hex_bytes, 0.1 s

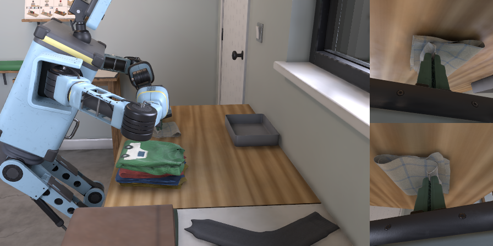R -112 560 1410, 2 85 53, -94 20 -27, 2. L -132 564 1493, 31 85 -42, 94 -20 28, 3. Base. Camera 602, 0 36 93, 100 0 0

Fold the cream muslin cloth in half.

7FB7F37F180B8037FAFFF7FA8117F1800800800F41800800800
